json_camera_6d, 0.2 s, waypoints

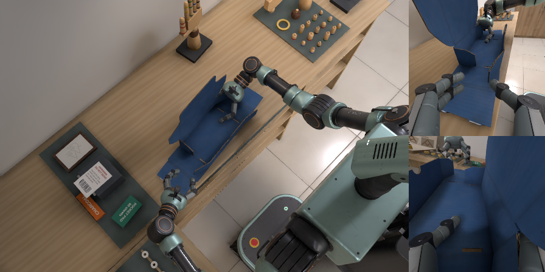R 40 -88 1518, -64 75 15, -76 -65 2, 59, tips 0 -38 145, 12 38 147, -12 38 146. L -74 150 1385, 27 -61 74, 91 41 0, 45, tips 0 31 146, 12 -30 146, -12 -31 146. Base. Camera 1402, -1 -37 -93
{"right": {"position": [0.040, -0.088, 1.518], "rotation": [-0.109, 0.100, -0.989, -0.761, -0.649, 0.019], "gripper": 0.059, "thumb": [0.000, -0.038, 0.145], "index": [0.012, 0.038, 0.147], "middle": [-0.012, 0.038, 0.146]}, "left": {"position": [-0.074, 0.150, 1.385], "rotation": [0.306, -0.676, -0.671, 0.912, 0.410, 0.002], "gripper": 0.045, "thumb": [0.000, 0.031, 0.146], "index": [0.012, -0.030, 0.146], "middle": [-0.012, -0.031, 0.146]}, "base": [0.000, 0.000, 0.000]}

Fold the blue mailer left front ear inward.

{"right": {"position": [0.043, -0.078, 1.533], "rotation": [-0.107, 0.124, -0.986, -0.760, -0.650, 0.001], "gripper": 0.066, "thumb": [0.000, -0.048, 0.146], "index": [0.012, 0.031, 0.147], "middle": [-0.012, 0.038, 0.147]}, "left": {"position": [-0.037, 0.170, 1.394], "rotation": [0.305, -0.676, -0.671, 0.912, 0.410, 0.001], "gripper": 0.044, "thumb": [0.000, 0.031, 0.146], "index": [0.012, -0.030, 0.146], "middle": [-0.012, -0.030, 0.146]}, "base": [0.000, 0.000, 0.000]}
